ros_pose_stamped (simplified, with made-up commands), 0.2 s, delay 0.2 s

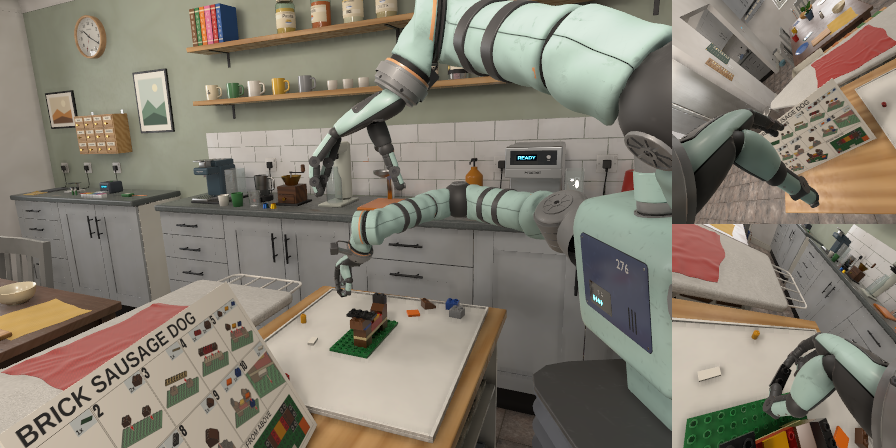R 534 -398 959, 15 15 -98, 33 -94 -10, 17, tips 14 18 91, 14 58 92, 5 37 54. L 486 107 1300, 0 0 -100, -100 0 0, 81, tips 13 10 103, 18 -89 104, 3 -90 105. Base. Camera 494 699 1385, 4 -97 -22, -100 -3 -6
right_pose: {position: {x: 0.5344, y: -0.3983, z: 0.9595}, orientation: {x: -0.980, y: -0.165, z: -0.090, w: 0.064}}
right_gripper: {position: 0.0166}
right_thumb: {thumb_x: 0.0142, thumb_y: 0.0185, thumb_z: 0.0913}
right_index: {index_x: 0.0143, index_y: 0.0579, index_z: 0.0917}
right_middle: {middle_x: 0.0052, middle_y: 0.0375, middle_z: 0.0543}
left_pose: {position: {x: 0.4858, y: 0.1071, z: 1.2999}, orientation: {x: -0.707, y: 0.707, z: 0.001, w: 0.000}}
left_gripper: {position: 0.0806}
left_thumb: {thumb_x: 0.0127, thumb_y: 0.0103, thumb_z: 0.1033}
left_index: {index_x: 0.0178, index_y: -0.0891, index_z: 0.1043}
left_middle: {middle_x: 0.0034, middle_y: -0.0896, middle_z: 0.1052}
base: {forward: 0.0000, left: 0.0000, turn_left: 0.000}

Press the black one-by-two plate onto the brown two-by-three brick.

right_pose: {position: {x: 0.5167, y: -0.3249, z: 0.9650}, orientation: {x: -0.929, y: -0.348, z: -0.082, w: 0.093}}
right_gripper: {position: 0.0016}
right_thumb: {thumb_x: 0.0142, thumb_y: 0.0226, thumb_z: 0.0899}
right_index: {index_x: 0.0146, index_y: 0.0533, index_z: 0.0905}
right_middle: {middle_x: 0.0051, middle_y: 0.0374, middle_z: 0.0547}
left_pose: {position: {x: 0.4859, y: 0.1072, z: 1.2999}, orientation: {x: -0.707, y: 0.707, z: 0.001, w: 0.000}}
base: {forward: 0.0001, left: 0.0000, turn_left: 0.000}
